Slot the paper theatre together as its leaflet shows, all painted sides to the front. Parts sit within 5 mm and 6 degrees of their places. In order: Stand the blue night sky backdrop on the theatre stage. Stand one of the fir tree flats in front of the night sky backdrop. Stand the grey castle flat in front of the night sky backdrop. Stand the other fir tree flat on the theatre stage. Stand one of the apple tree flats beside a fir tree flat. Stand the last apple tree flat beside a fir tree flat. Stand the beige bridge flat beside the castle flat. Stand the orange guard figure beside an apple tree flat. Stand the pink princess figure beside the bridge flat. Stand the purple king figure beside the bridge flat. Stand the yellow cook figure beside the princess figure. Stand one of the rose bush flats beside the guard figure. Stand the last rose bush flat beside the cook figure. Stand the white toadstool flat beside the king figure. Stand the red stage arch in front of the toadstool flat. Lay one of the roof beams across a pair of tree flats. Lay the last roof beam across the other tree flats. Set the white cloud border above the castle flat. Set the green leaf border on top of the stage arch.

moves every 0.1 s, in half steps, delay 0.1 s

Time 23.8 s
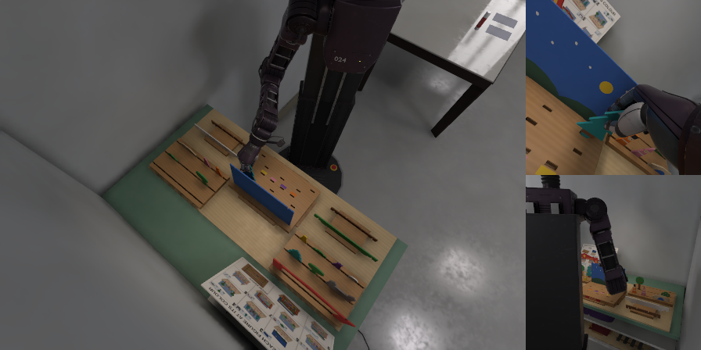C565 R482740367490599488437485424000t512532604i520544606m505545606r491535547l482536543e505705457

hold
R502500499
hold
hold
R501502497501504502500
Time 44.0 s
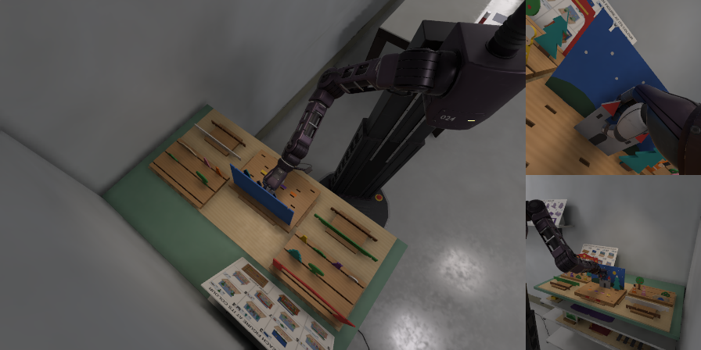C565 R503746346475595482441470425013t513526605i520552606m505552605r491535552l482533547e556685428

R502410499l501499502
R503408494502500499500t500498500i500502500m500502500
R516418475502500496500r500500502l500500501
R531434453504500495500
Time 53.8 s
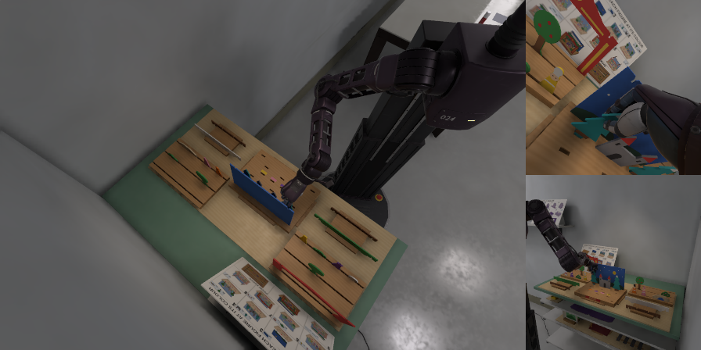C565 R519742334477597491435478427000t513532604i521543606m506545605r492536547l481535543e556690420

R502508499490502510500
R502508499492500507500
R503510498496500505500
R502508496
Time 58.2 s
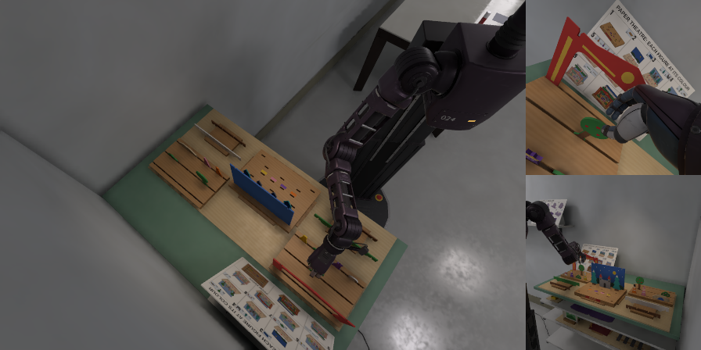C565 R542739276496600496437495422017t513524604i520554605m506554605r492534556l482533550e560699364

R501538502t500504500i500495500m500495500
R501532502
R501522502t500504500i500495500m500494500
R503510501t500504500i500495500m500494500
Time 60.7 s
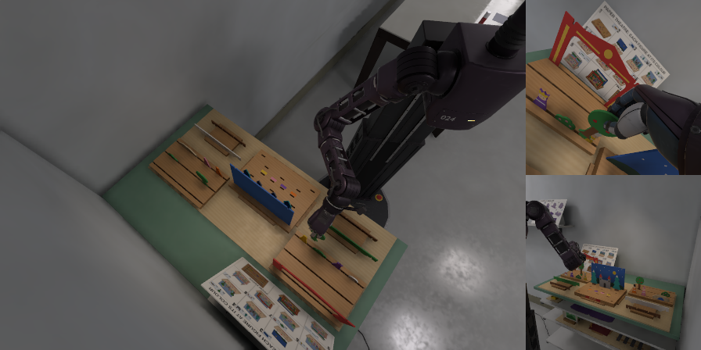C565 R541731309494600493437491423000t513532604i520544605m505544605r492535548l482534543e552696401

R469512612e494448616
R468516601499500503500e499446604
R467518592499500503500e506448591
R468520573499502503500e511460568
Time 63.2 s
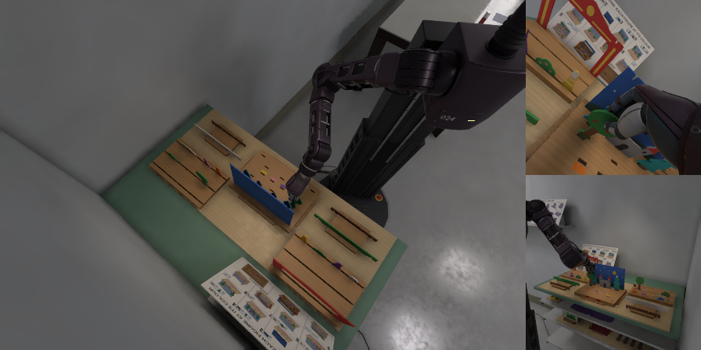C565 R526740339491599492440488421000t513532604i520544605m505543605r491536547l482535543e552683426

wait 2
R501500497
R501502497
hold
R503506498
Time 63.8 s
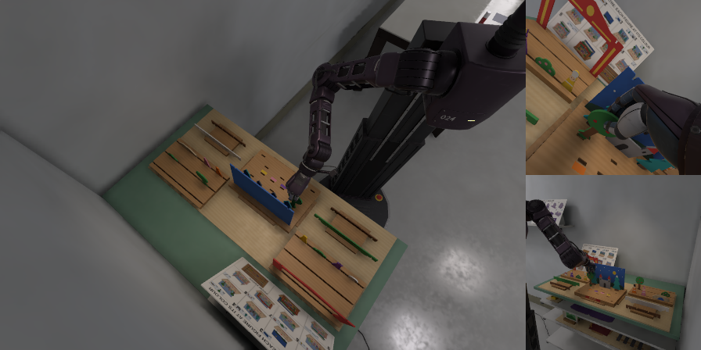C565 R526740339491599492440488421000t513532604i520544605m505543605r491536547l482535543e552683426

R503508498
R502500499
R502500499
hold
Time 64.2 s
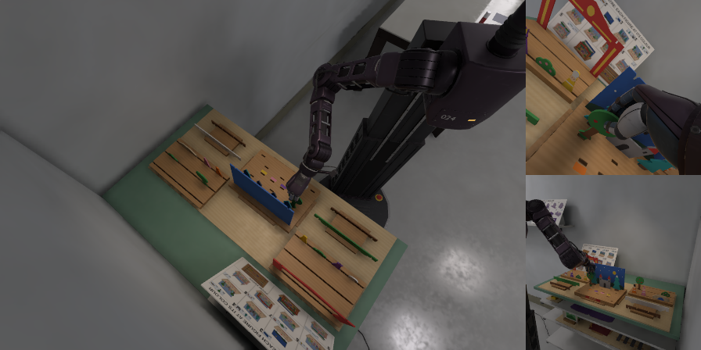C565 R526740339491599491440488421000t513532603i520544605m505543605r491536547l482535543e552683426

hold
hold
hold
R503502501
R503500501t499511497
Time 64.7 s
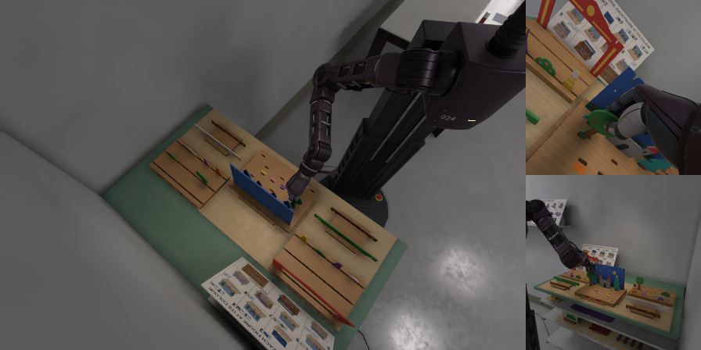C565 R526740339491599491440488421000t512532603i520544605m505543605r491536547l482535543e552683426

R502498499
hold
hold
hold
hold
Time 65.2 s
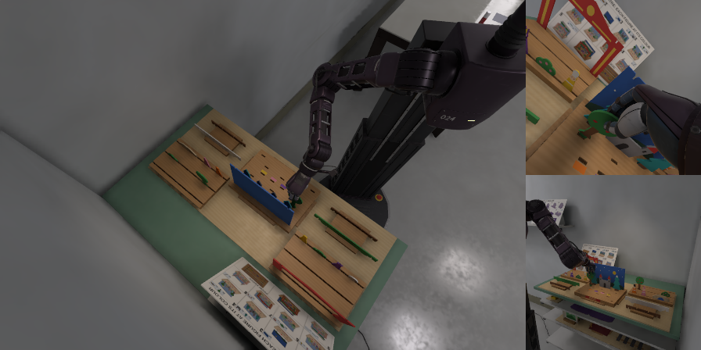C565 R526740339491599492439488421000t512532604i520544605m505544605r491536547l482535543e552683426

R504502500
R504504500
R504508500
R502510499
R501500497
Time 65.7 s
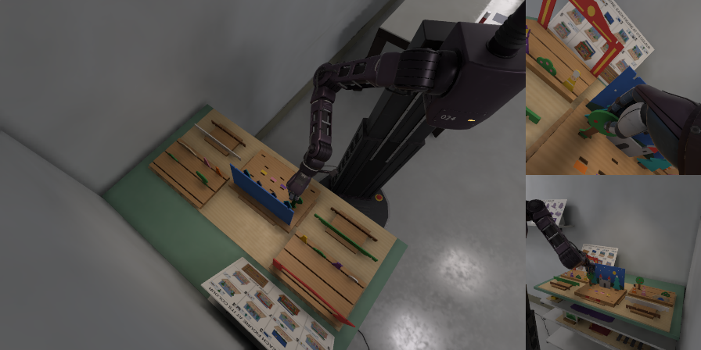C565 R526740339491599491440487421000t512532604i520544605m505544605r491536547l482535543e553683427

R501498497
hold
hold
hold
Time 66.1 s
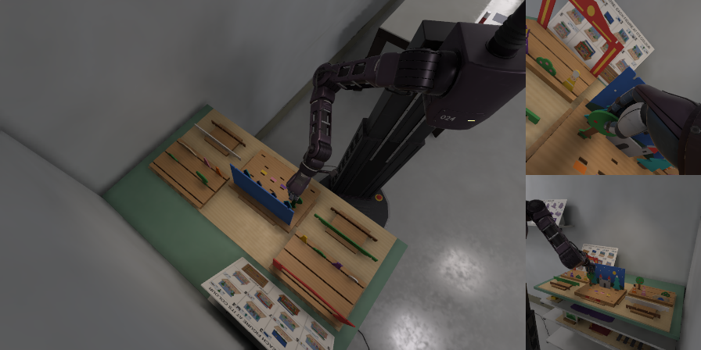C565 R526740339491599492440488421000t512532604i520544605m505544605r491536547l482535543e553683427

hold
R502498499500502500500
R502498499500504500500t501511496
hold
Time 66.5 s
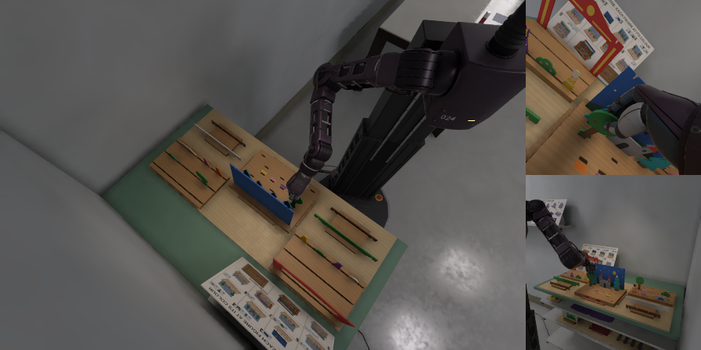C565 R526740339491599492439488422000t512532604i520544605m505544605r491536547l482535543e553683427

R502498499
hold
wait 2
R501502497
R501504497
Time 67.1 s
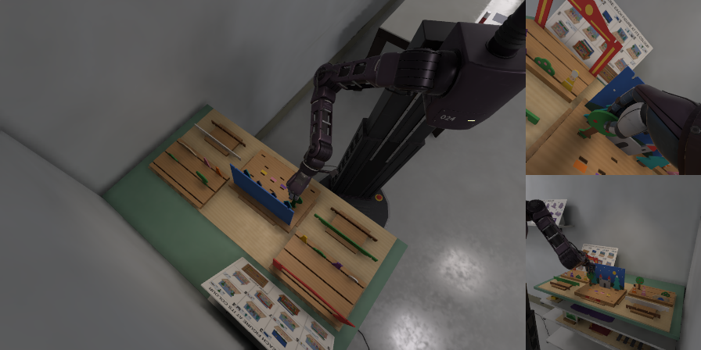C565 R526740339491599492438488422000t512532604i520544605m505544605r491536547l482535543e553683427

R501506497
R501508497
R502500499
R503500501
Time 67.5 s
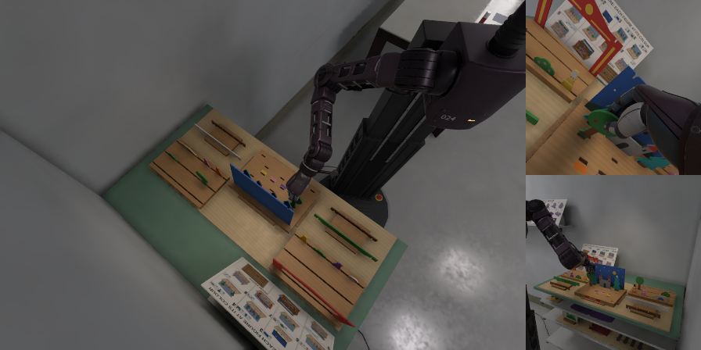C565 R526740339491599491438487422000t512532604i520544605m505544605r491536547l482535543e553684426

hold
hold
hold
hold
R503500501
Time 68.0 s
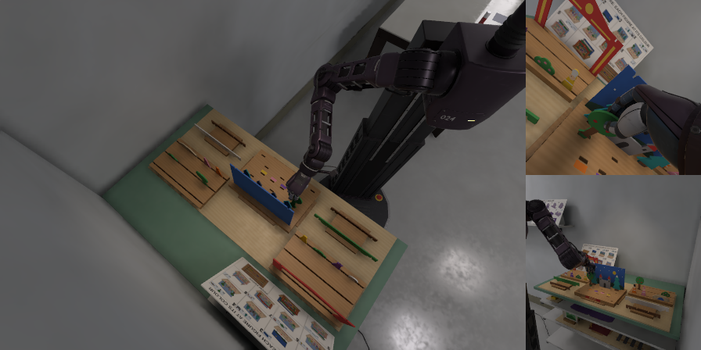C565 R526740339491599492438488422000t512532604i520544605m505544605r491536547l482535543e553684427

R503498501
R503496498501500502500
hold
hold
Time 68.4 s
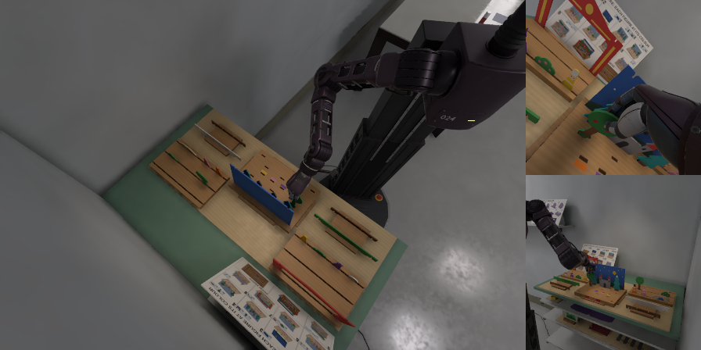C565 R526740340490599492438488422000t512532604i520544605m505544605r491536547l482535543e554684427

hold
hold
R502502499
R502506499
R502508499
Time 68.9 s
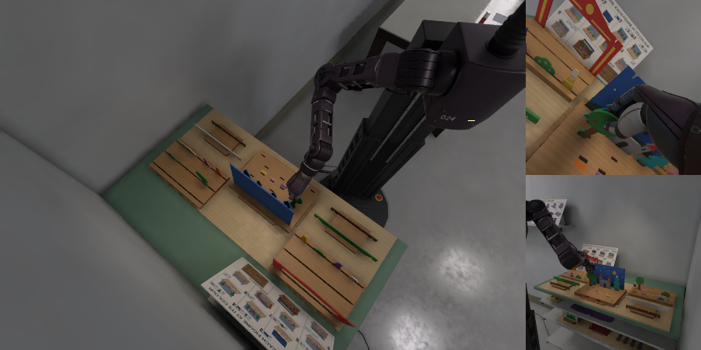C565 R526740340490599492438488422000t512532604i520544605m505544605r491536547l482535543e554684427

R501508497498500501500
R500506496498500504500
R500506496494500506500
R500506496494500506500
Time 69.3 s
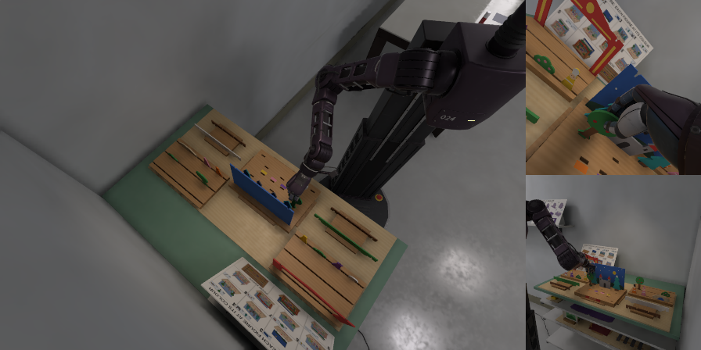C565 R526742339488599490439485423000t512532604i520544605m505544605r491536547l482535543e556685427

R500508496494500506500
R500508496494500506500
R502508495
R500508496
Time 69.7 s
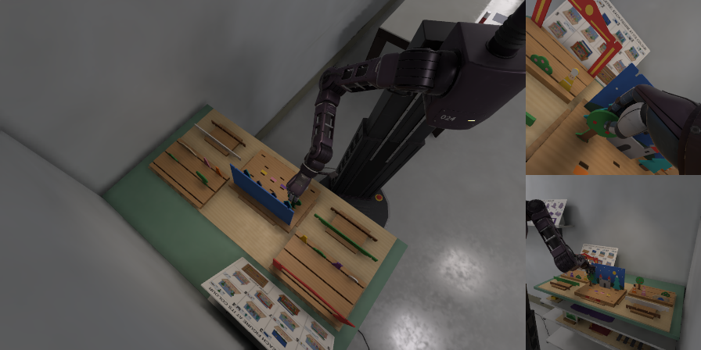C565 R525743339485598486439480423000t512532604i520544605m505544605r491536547l482535543e559688427

R501508497
R502500499
hold
hold
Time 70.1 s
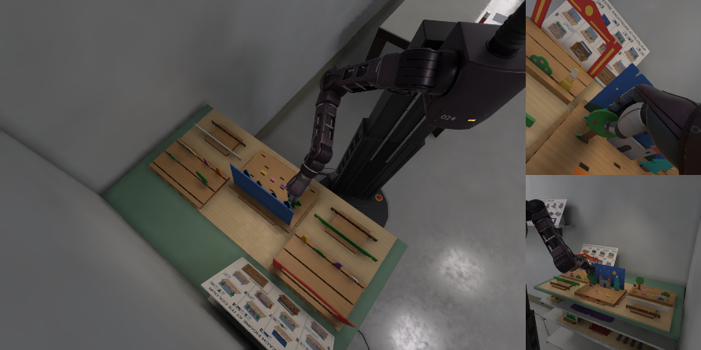C565 R525743338485598486439480423000t512532604i520544605m505544606r491536547l482535543e559688426

hold
hold
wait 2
R501502497499500503500
R501506497
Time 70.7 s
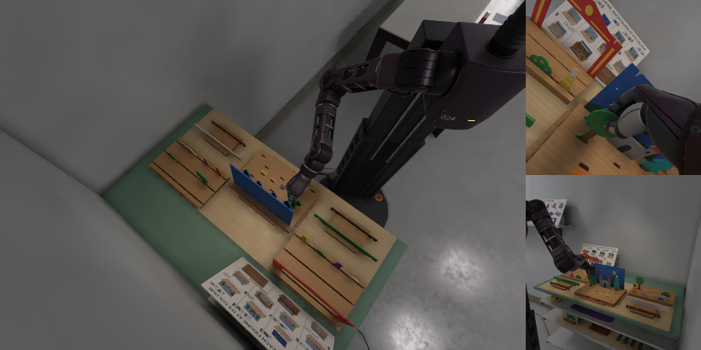C565 R525743338485598486439480423000t512532604i520544605m505544606r491536547l482535543e559688426

hold
hold
R502498499503502498500
R503492501506502494500
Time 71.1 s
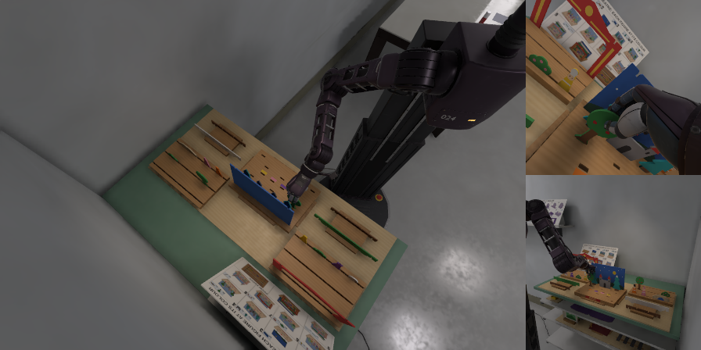C565 R525744338484598486439479423000t512532604i520544605m505544606r491536547l482535543e560688426

R503486501506500494500
R504484500506500494500
R504482500507500496500
R505484502507500496500
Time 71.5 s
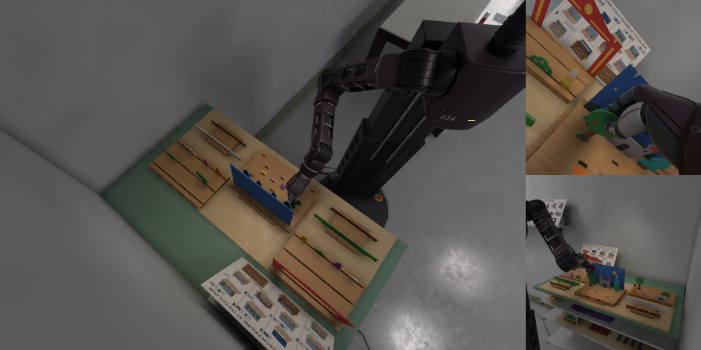C565 R526741339488599490438484423000t512532604i520544605m505544606r491536547l482535543e556686426

R504490500
Rm500493496
hold
Rt501511495
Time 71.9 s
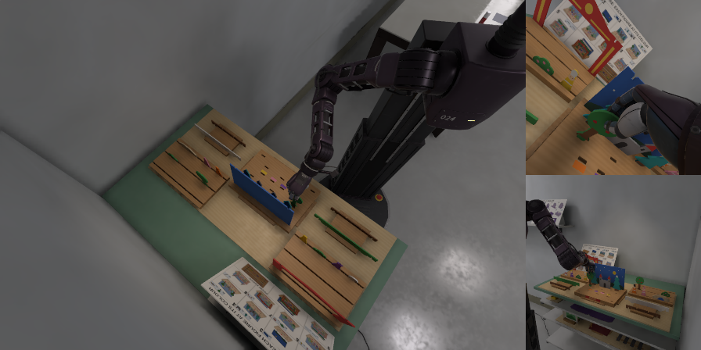C565 R526740339489599492438487423000t512532604i520544605m505544605r491536547l482535543e554685426

hold
hold
hold
R501500497497498502500
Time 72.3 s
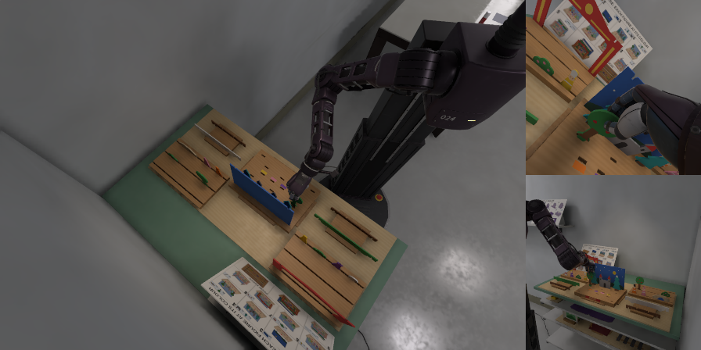C565 R526740339489599492438487423000t513532603i520544605m506544605r491536547l482535543e554685426

R501502497493496504500
R500502500493498504500
hold
hold
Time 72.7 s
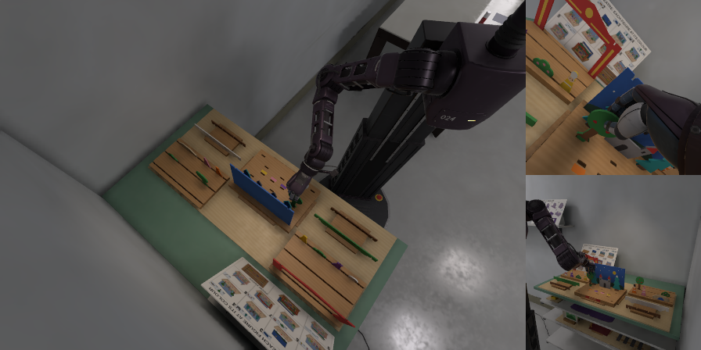C565 R526740339487598488439483422000t513532603i520544605m506544605r491536547l482535543e556685428

hold
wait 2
R500500496
R500502496
R500506496
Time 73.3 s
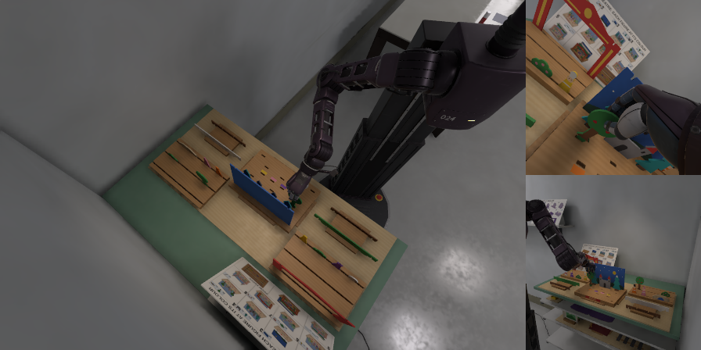C565 R525740339487598488439483423000t513532603i520544605m506544605r491536547l482535543e556685427

R502508496
R503508498498500501500
R502506499497500502500
R501506497
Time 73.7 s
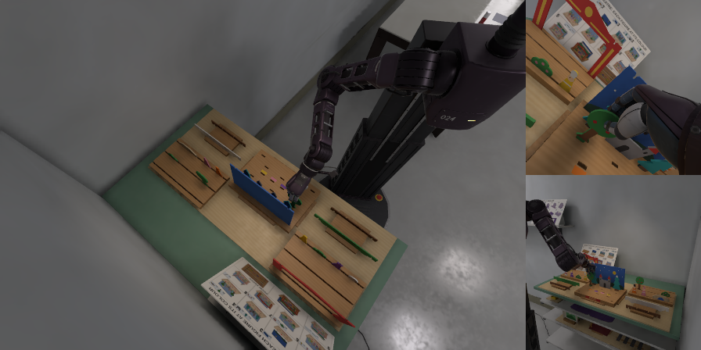C565 R525742339487598487439482423000t513532603i520544605m506544605r491536547l482535543e557686427

R501506497497500502500
R501508497t502511496
R501508497497498502500
R502508496
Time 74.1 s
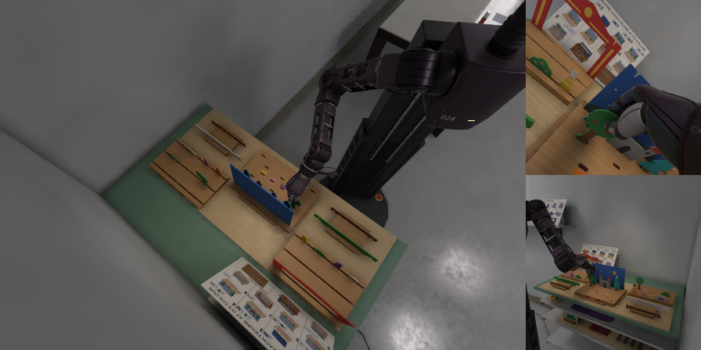C565 R525743338486598485440479423000t513532603i520544605m506544605r491536547l482535543e559687427

R503508498
hold
R501500497
R501500497
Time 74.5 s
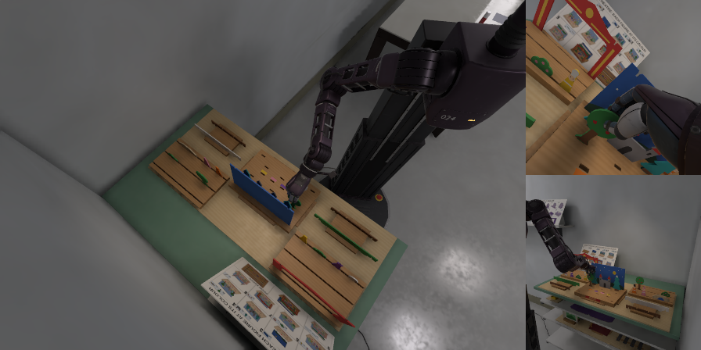C565 R525744338486598484440479423000t513532603i520544605m506544605r491536547l482535543e559687427

R501500497
hold
hold
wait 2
R502502499
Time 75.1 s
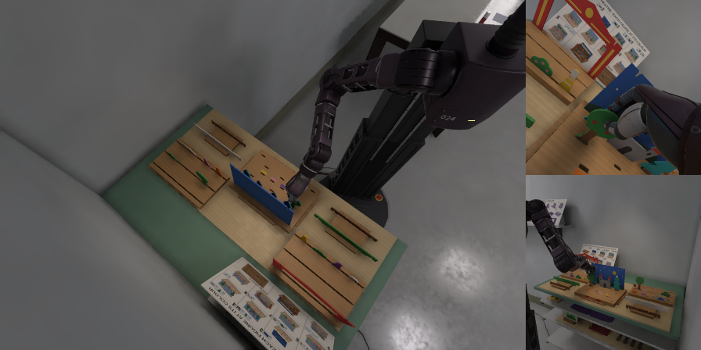C565 R525744338486598484440479423000t513532603i520544605m506544605r491536547l482535543e559687427

R502504499502502499500
hold
R503504498
hold
hold
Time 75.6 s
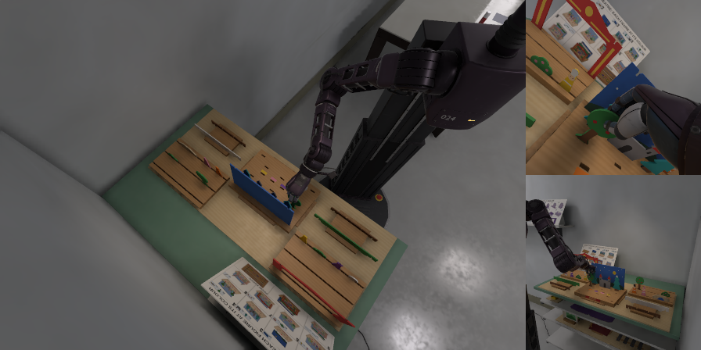C565 R525744338486598485439479423000t513532603i520544605m506544605r491536547l482535543e559688427

R501502497t500506498i499497499m499496498
Rt500501500i500499500m500499500
R502500499t500498500i500502500m500502500
R504500500t500496500i500504500m500504500
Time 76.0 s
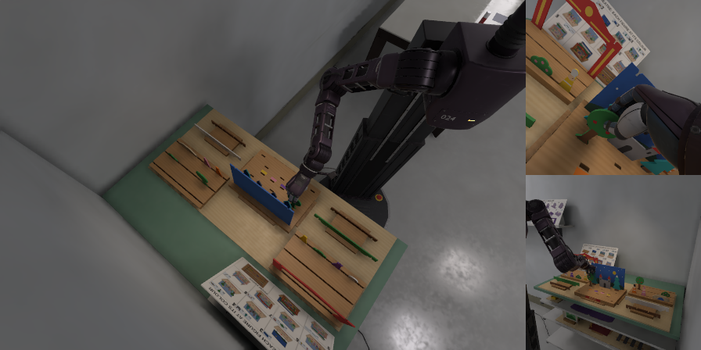C565 R525744338486598485439480423001t513531604i520545605m506545605r491536547l482535543e559688427

R504498500
R503494498m500502500
R502478499t500500501i500503500m500505500r500499503l500500502
R502464499t500500501i500503500m500504500l500499503
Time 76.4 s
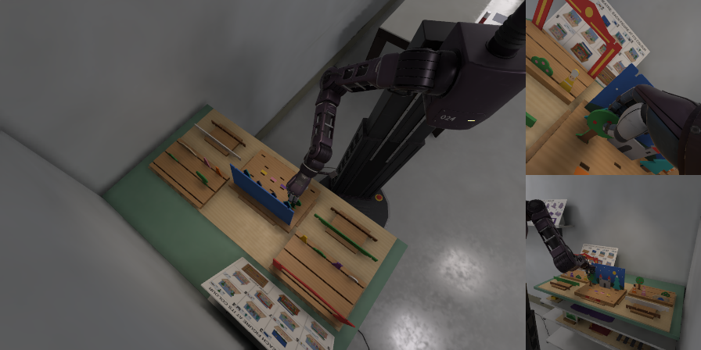C565 R526742339486598485439480423008t513528604i520549605m505549605r491536547l482535543e559687427

R506452503t500499501r500499506l501498505
R508448507t500497500i500504500m500503500r500499503
R513460511t500497500l500500502
R514478513m500502500r500500502l500500501
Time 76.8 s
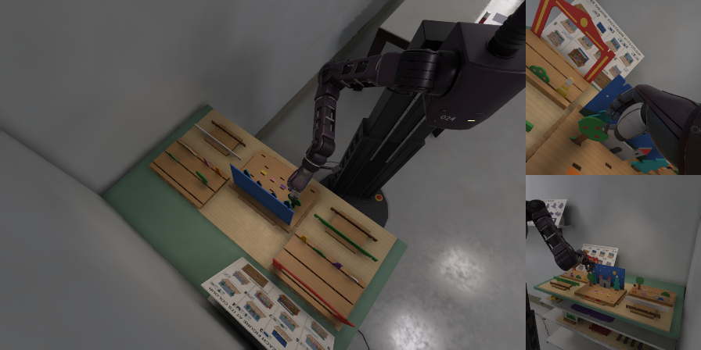C565 R527733340486598485440480423015t513526604i520553605m505553605r492534552l482533548e557683431

R510492510l500500502
hold
Rr500500502
hold
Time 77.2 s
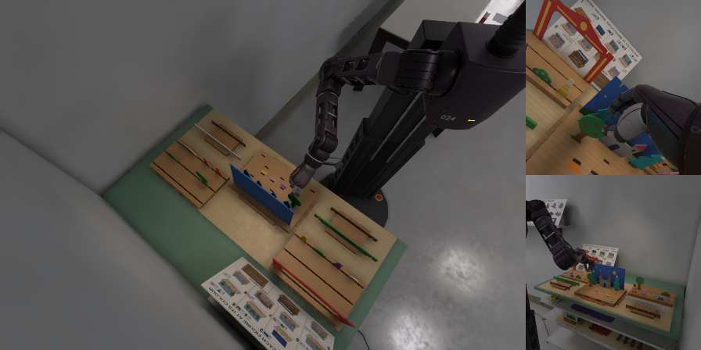C565 R528732342486598485439480423016t513525604i520554605m505554605r492534554l482533550e558682432

hold
B499498500
B495492500
B489483500
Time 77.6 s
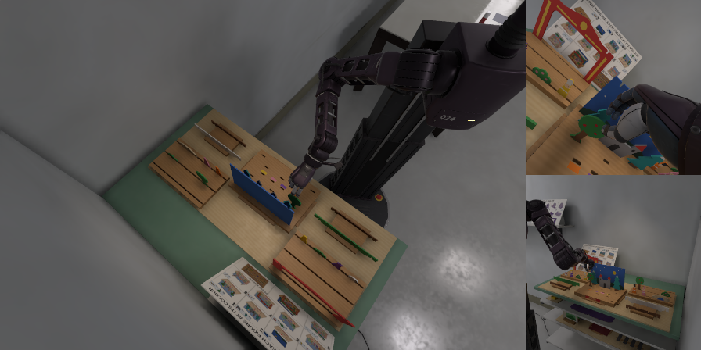C565 R527732342486598485439480423016t513525604i520554605m505554605r492534555l482533550e557682433

B484474500
B479466500
B474459500
B470452500
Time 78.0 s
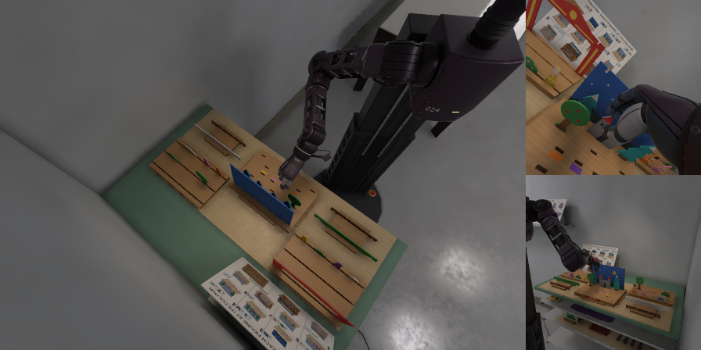C565 R514732353486598485439480423016t513525604i520554605m505554605r492534555l482533550e544682444

B468449500
B465445500
B464444500
B465443500
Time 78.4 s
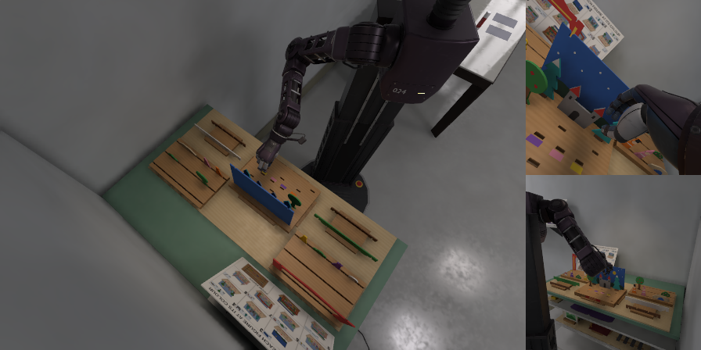C565 R493732370486598485439480423016t513525604i520554605m505554605r492534555l482533550e523682461

B466445501
B467446501
B470452500
B473457500
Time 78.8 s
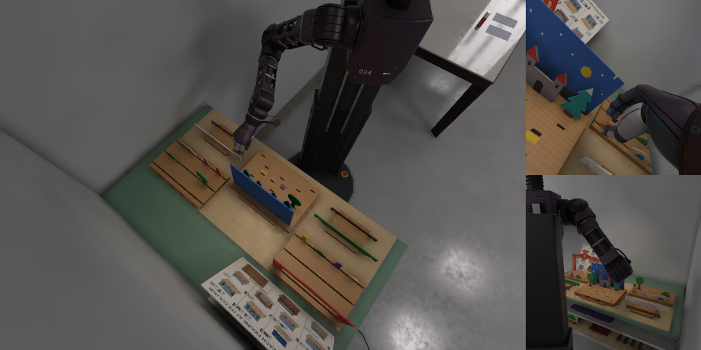C565 R472732388486598485440480423016t513525604i520554605m505554605r492534555l482533550e503682478

B477464500
B482472500
B487480500
B493488500
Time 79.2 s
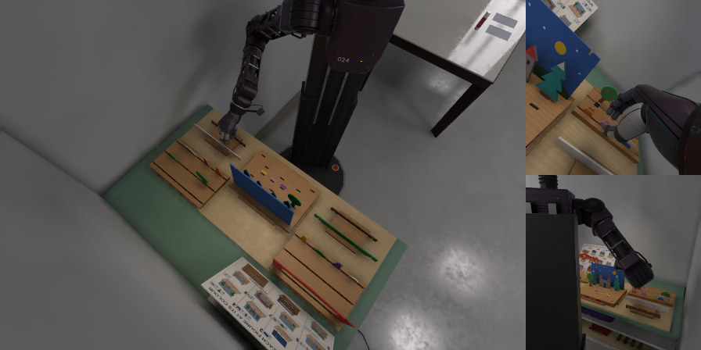C565 R461732397486598485440480423016t513525604i520554605m505554605r492534555l482533550e491682487

hold
hold
hold
hold
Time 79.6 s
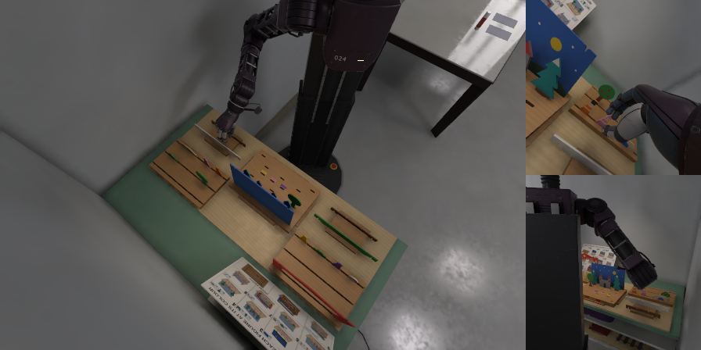C565 R461732397486598485440480423016t513525604i520554605m505554605r492534555l482533550e490682488

hold
hold
hold
hold
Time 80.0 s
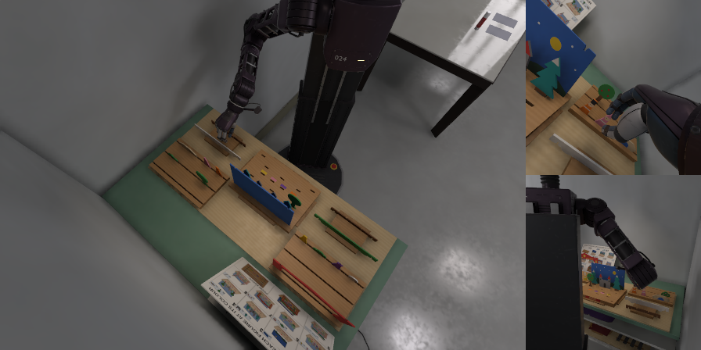C565 R460732398486598485440480423016t513525604i520554605m505554605r492534555l482533550e490682488

R491500480502500499500
R477502463504500495500
R459506440508500493500
R450508425509502492500
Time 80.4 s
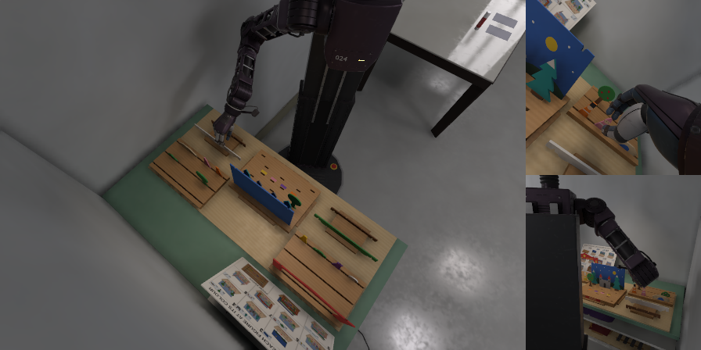C565 R456732392489599488439483423016t513525604i520554605m505554605r492534555l482533550e483683482

R444508412510502490500
R443506411508502491500
R446506420508500493500
R454506434506500494500
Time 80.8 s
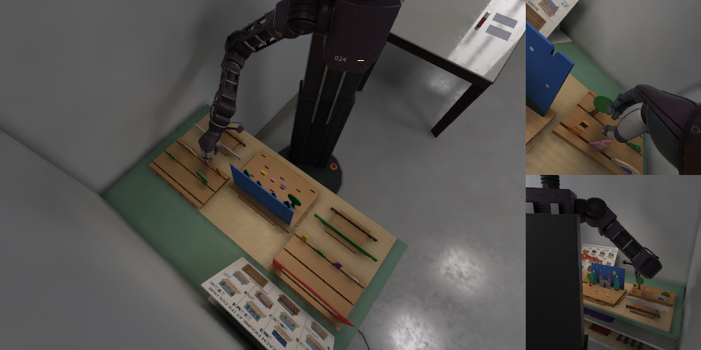C565 R444735375495600494437492422016t513525604i520554605m505554605r492534555l482533550e471683462

R459508443
R464508449502502499500
R472508458
R481506470500500500500
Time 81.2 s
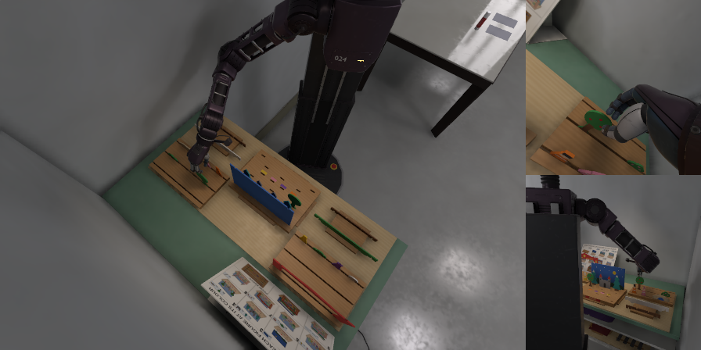C565 R437736365496600496437495423016t513525604i520554605m505554605r492534555l482533550e468683450

R491504484
hold
hold
R503498501
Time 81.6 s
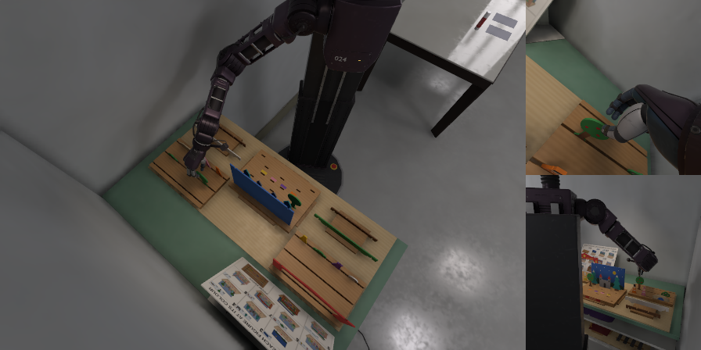C565 R435737363497600496437495423016t513525604i520554605m505554605r492534555l482533550e467683448

hold
R502506499
R502520499
R503534501
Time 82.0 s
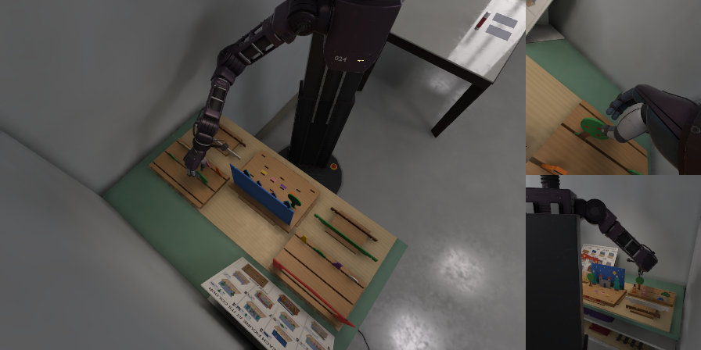C565 R435739363497600496437495422016t513525604i520554605m505554605r492534555l482533550e468684447

R503540501
R503536501t500504500i500496500m500495500
R502526499
R503516501t500504500m500495500
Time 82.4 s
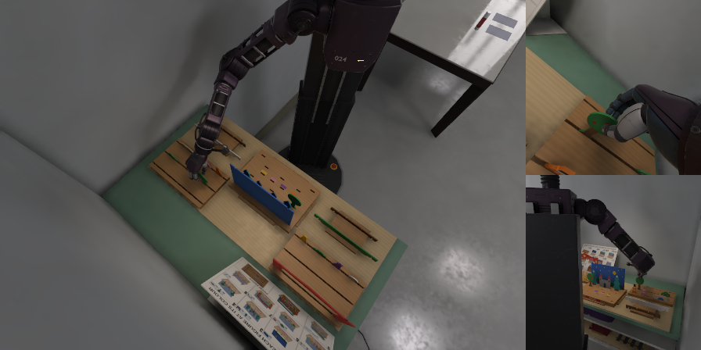C565 R435746363497600496437495422011t513527604i520552605m505550605r492534555l482533550e470687445

Rt500504500i500496500m500495500
R503502501t500504500i500496500m500495500
Rt500504500i500496500m500495500
Rt500504500i500496500m500495500
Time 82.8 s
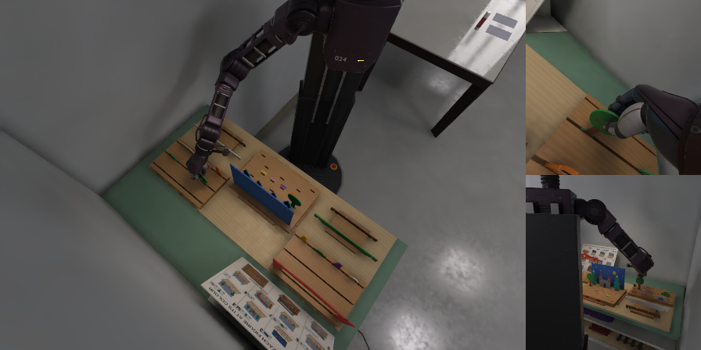C565 R435747363497600496437495423003t513531604i520548605m506546606r492534555l482533550e471687445

Rt500499500i500496500m500500499
Ri500495500
Rt500506498i500499499m499496498
Rt501512496i499499498m499494498r500500498l500500499
